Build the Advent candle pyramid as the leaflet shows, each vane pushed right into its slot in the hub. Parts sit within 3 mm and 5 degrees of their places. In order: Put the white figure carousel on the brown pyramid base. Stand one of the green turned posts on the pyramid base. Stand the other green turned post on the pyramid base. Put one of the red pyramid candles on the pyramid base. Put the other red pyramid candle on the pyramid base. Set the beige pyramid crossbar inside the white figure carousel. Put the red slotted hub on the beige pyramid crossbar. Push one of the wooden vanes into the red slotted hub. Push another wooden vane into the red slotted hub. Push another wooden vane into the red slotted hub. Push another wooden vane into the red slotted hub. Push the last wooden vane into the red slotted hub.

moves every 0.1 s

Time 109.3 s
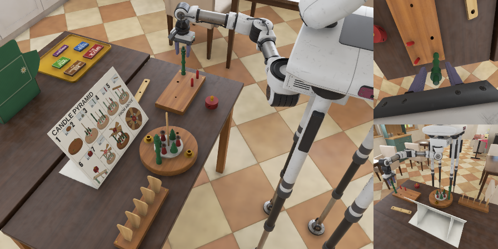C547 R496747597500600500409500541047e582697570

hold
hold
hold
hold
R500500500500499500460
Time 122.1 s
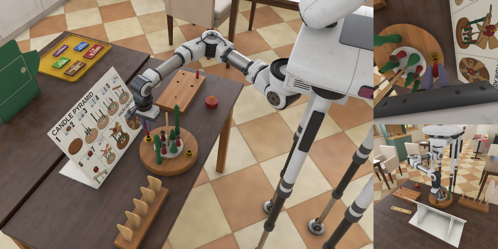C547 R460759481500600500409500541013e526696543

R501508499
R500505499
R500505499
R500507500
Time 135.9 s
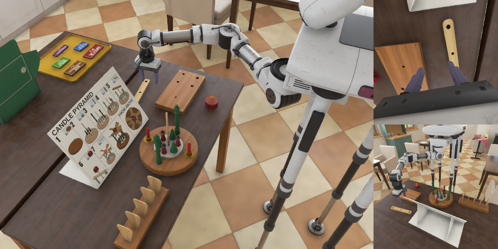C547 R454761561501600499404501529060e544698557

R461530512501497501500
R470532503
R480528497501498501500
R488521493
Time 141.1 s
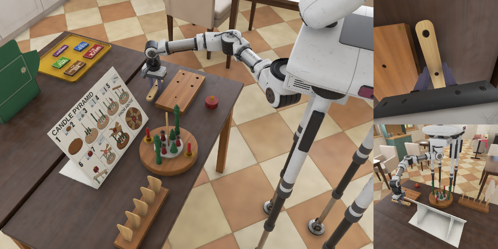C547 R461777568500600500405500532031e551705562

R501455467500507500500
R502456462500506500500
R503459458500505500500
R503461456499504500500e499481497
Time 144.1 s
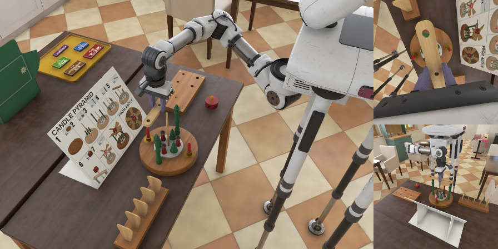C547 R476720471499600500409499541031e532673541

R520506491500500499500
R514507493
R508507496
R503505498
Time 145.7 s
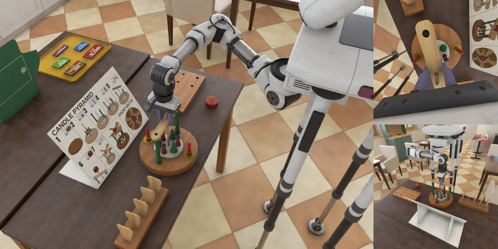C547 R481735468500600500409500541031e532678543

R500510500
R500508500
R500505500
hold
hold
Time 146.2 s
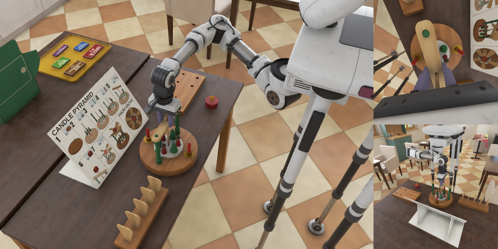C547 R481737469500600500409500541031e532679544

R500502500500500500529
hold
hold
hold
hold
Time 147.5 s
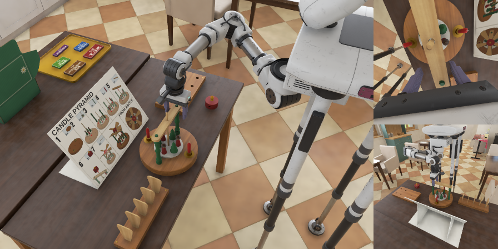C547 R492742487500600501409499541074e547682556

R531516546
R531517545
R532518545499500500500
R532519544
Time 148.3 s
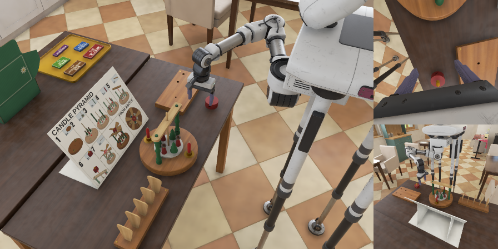C547 R518758525500600500409500541090e593693570

R530520543e553513496
R528519541e547510493
R524517537e539509492
R518514530e528507493
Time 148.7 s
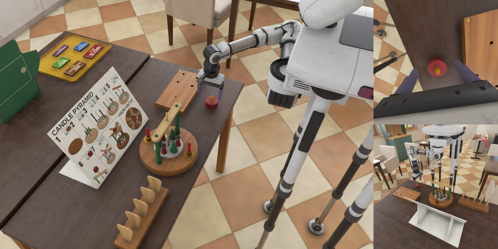C547 R529765541500600500409500541090e613698568

R512510521e518505495
R506505512e509502497
R502502505e503500499
Re500500500
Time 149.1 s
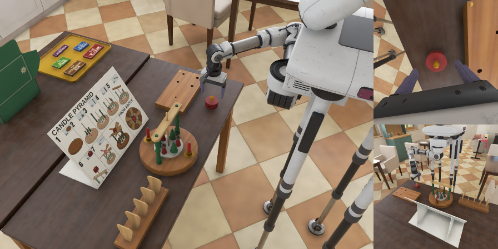C547 R531767545500600500409500541090e619700566

hold
hold
R501504501
R501509502
R501518502
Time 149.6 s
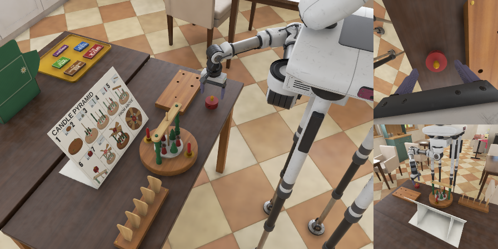C547 R531769546500600500409500541090e619700566

R500526502
R500530501
R500529500
R500523500
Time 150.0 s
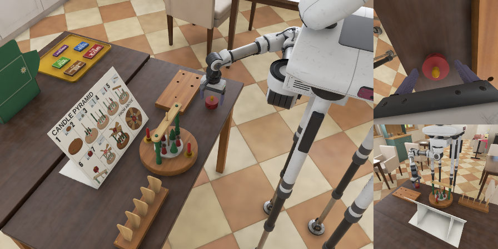C547 R531780546500600500409500541090e618706567

R500515500
R500507500
hold
hold
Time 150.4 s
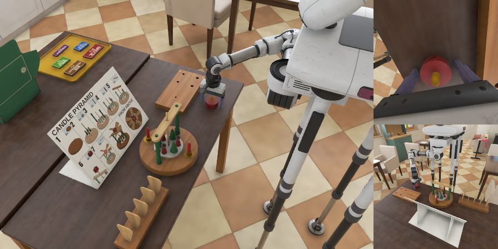C547 R531784546500600500409500541090e618708567

R500499500500500500460
R500499500500500500460
R500500500500500500460
R500500500500500500460
R500500500500500500460
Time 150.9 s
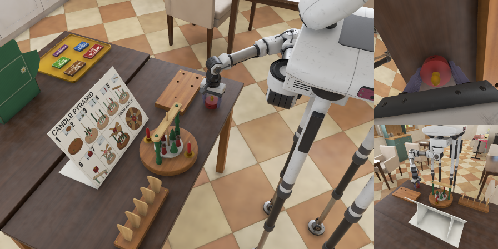C547 R531784546500600500409500541063e618708567

R500500500500500500490
R500499500500500500490
R499496499500500500490
R498490497500499500500
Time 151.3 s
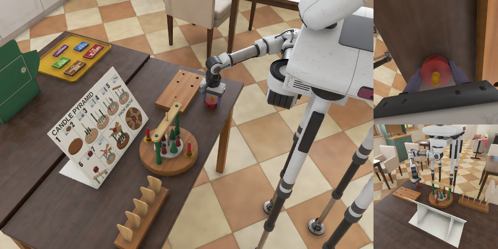C547 R531783546500600500409500541063e618708567

R493482491500497500500
R487475484500496500500e485493505
R481467477500494500500
R479462473500493500500
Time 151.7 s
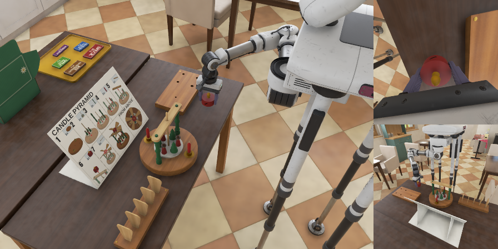C547 R525772539500600500406500535063e612704569

R478461472500491500500
R477460471500490500500
R477460471499490500500
R476460471500490500500
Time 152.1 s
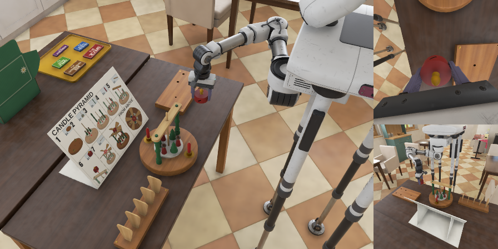C547 R516755527500600500402500522063e597696570

R476461470500490500500
R476462469500489500500
R476463468499489500500
R475464468499489500500
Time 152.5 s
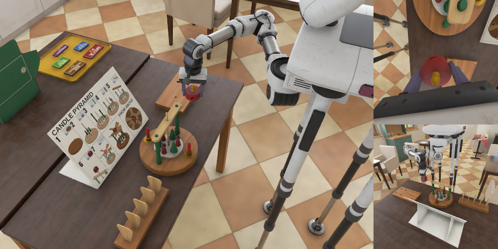C547 R506739513500600500400500506063e581687569

R474465466500489500500
R473467465500489500500
R472470463500490500500
R471474463500491500500
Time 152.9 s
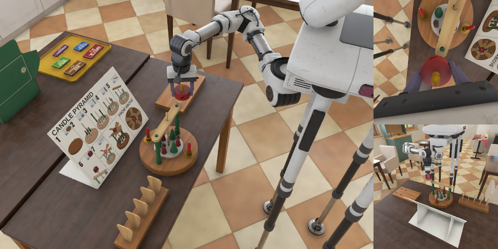C547 R495726499501600500400501491063e562680562

R471478462500492500500
R472482463500493500500
R475488468500495500500
R479493473500497500500
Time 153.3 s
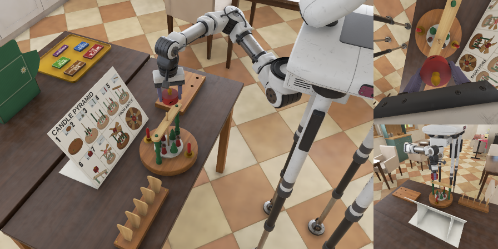C547 R484720484501600500402501482063e545675552

R484497480
R489499486
R495500493
hold
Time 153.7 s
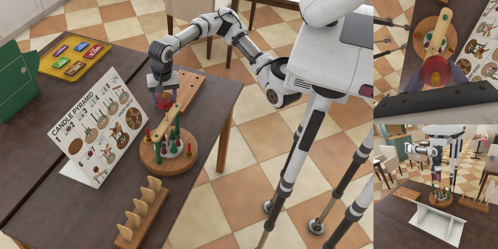C547 R481719479501600500402501482063e539674547

hold
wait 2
R501500496
R502500491
R503501484
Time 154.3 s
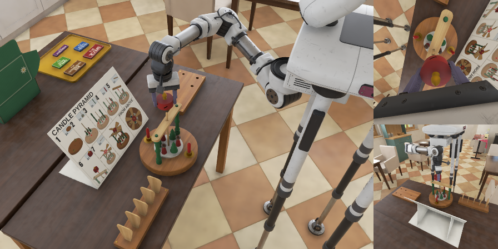C547 R481719478501600500402501482063e538673547

R503502481
R503504483
R503505489
R502505495
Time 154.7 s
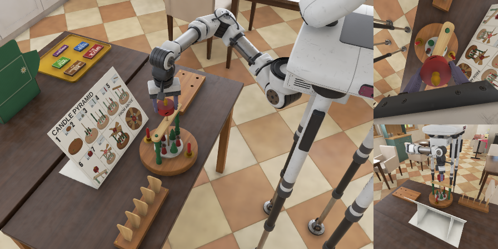C547 R482721471501600500402501482063e535673544

R500505498
R500506500
R500507500
R500509500
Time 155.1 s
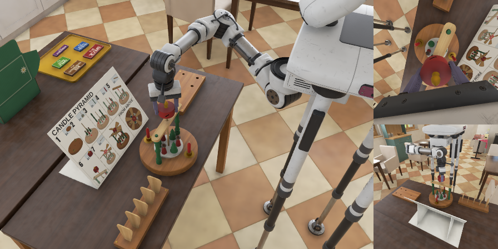C547 R482723471501600500402501482063e535674544

R500511500
R500512500
R500511500
R500507500
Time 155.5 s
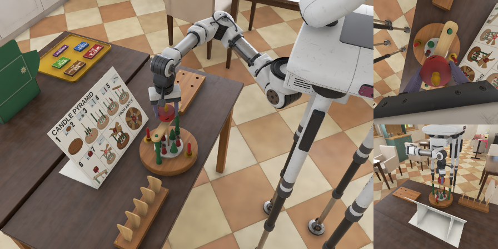C547 R482728471501600500402501482063e534676545

hold
hold
R500502500500500500517
hold
hold
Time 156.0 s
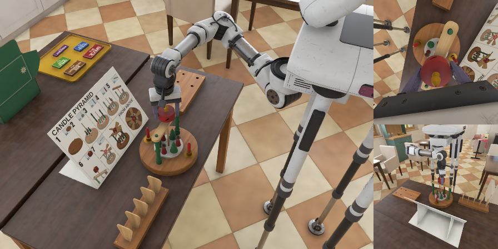C547 R482728471501600500402501482075e534676545

hold
R500499501
R500495501
R500490500
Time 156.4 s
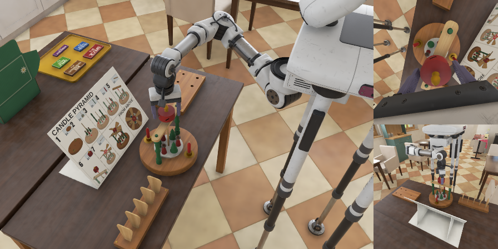C547 R482727471501600500402501482080e534676545

R500480500
R500472500
R500468500
R499469500
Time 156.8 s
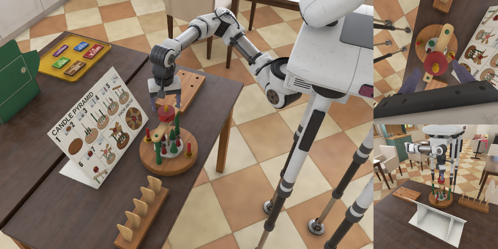C547 R482716471501600500402501482080e535672543

R499476500
R500485500
R500493500
hold
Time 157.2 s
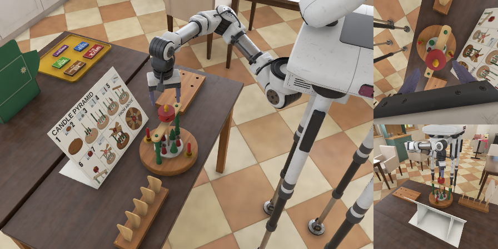C547 R482710471501600500402501482080e536669542

hold
hold
B498501500
B493506500
B486513500
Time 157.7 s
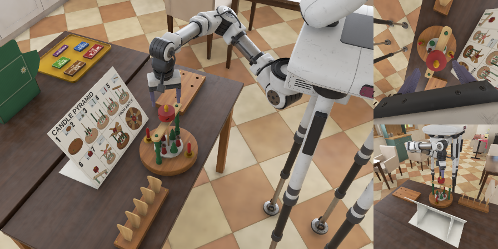C547 R483711469501600500402501482080e536669541

B478520500
B472526500
B466532500
B461536500
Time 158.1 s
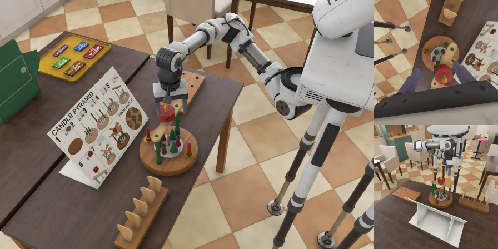C547 R490711454501600500402501482080e542669528

B457539500
B454542500
B453543500
B453543501
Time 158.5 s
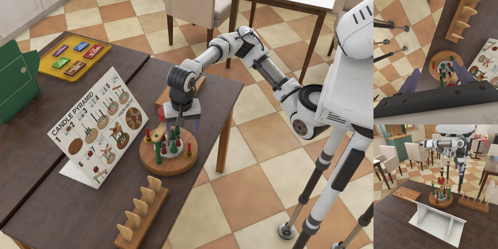C547 R500711430501600500402501482080e552669505

B455542501
B457540500
B461536500
B465532500
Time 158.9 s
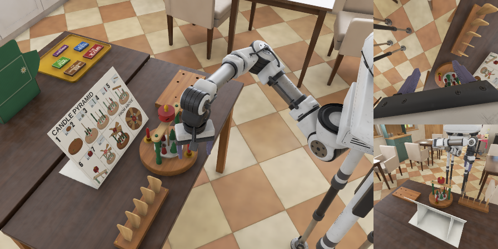C547 R510710409501600500402501482080e562669483

B471527500
B478521500
B485513500
B493506500
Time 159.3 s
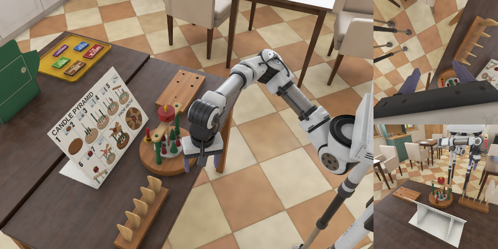C547 R514711398501600500402501482080e567669470

hold
hold
hold
hold
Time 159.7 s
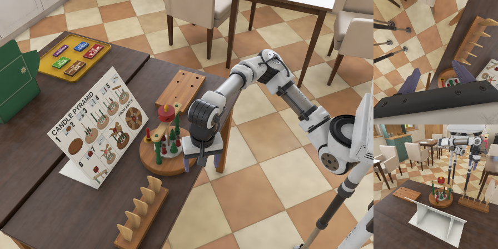C547 R514711398501600500402501482080e567669470

R500500500500502500460
R500501500500505500460
R500501501500510500460
R499501501500514500500
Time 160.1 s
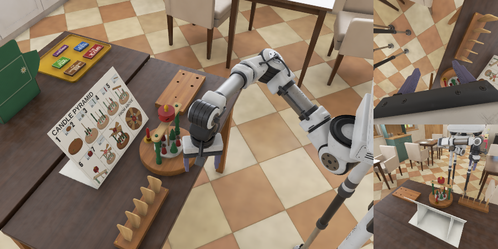C547 R514711399501600500400501491078e568668470

R498502501501517499500e500499499
R497503501501519499460e495508500
R497505501500520500469
R496505502500520500500
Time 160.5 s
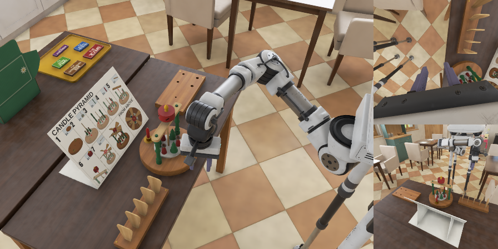C547 R513712399501600500402501518039e567669470

R495505503500520500500
R495506503500520500500
R494507503500520500500
R493508503500520499500e495508501
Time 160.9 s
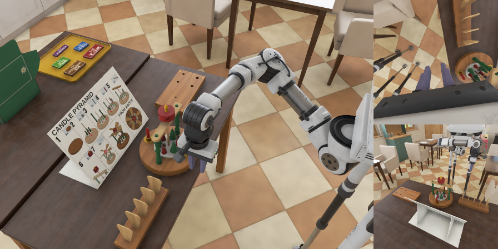C547 R511715400502600499411502545025e568668469

R492508503500520499500e491516502
R491509504500520500500e494513502
R491510505500520500500
R490510505500520500500
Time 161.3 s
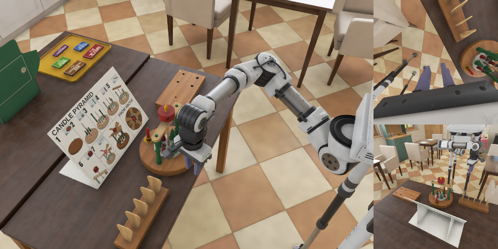C547 R507719402502600498428503569025e566672470

R489511505501520500500
R488512505501520500500
R488512505500520501500
R487513506500520501500
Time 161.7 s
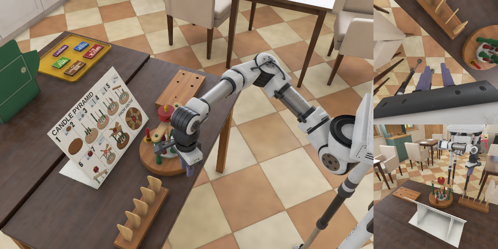C547 R502723404501600498450502587025e565672469

R486514506500520500500
R485515506500519500500
R483516507500520500500
R483517508501520500500
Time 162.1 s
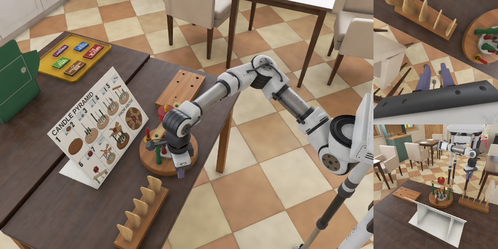C547 R495730407501600498477502597025e563673468

R482518508501520500500
R481519509501520501500
R479521510500520501500
R477522510500520501500
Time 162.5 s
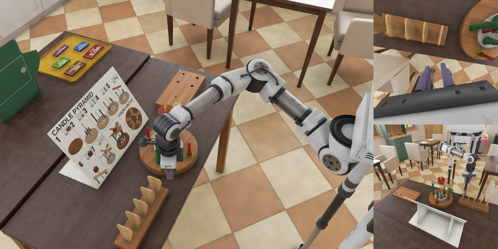C547 R487738411500600498505502600025e560676466

R476524510501519500500
R474524511501519500500
R474525512501518500500
R475524512501517501500
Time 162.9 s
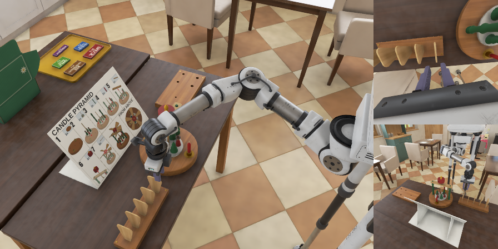C547 R477748415501600499531500595025e555681463

R480519509501512501500
R487513505501507500500
R494506503500503500500
R498502501
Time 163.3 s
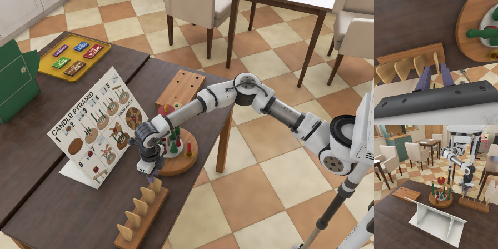C547 R472753417500600500540500592025e551685460

hold
hold
hold
R501506500
R501513500
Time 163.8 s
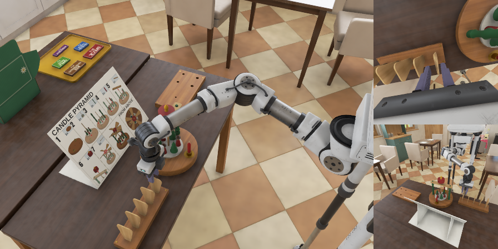C547 R472754417500600500540500592025e551685460

R501525500501500500500
R501531500
R501529500
R500519500
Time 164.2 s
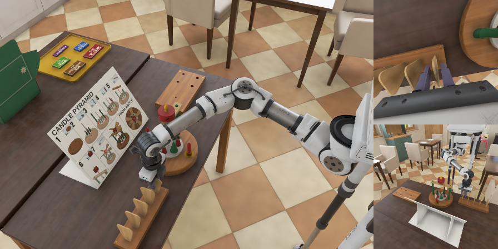C547 R472765417500600501540499592025e550690460

R500509500
hold
hold
R500500501500500501475
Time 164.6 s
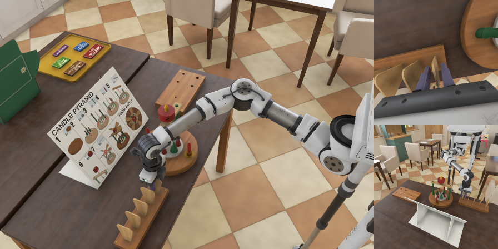C547 R472766417500600501540499592025e550692460

hold
hold
hold
hold
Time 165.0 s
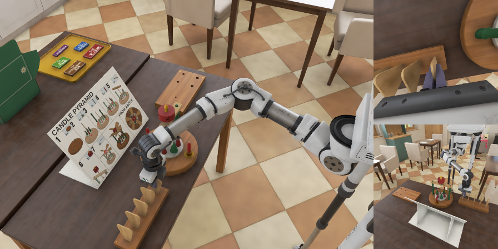C547 R472766418499600501540500592003e550691461

hold
R500499500
R500494500
R500488500
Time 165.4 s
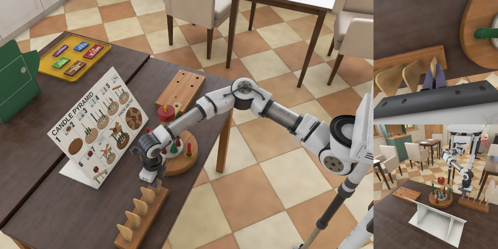C547 R472765417499600501540500592003e551691461

R501483500
R504481502499501501500
R511481509497503504500
R519482516495505508500
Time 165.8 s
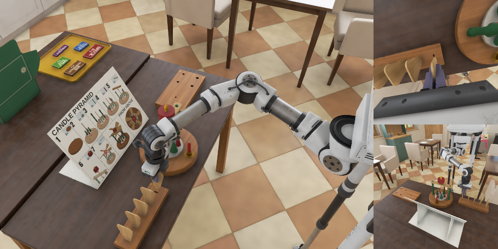C547 R475758420495600498543503590003e554687464

R526481522494507512500
R528479524493508515500
R528479525493508516500
R527480525494508517500
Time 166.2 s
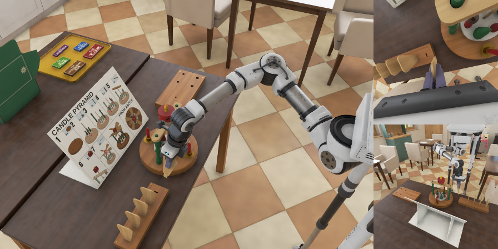C547 R486749430473596491549521584003e575680481

R525481523494508517500
R523481522495507517500
R520482521495507517500e557503521
R519483521495507518500
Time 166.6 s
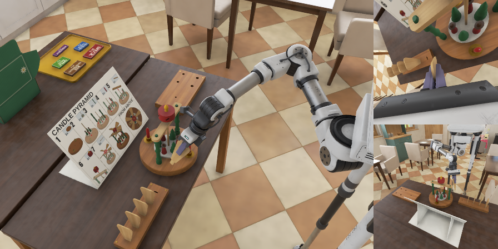C547 R496742439450586489550540577003e599678491

R518484520496507518500
R517484519497507518500
R515484518497507518500
R514485518496506519500
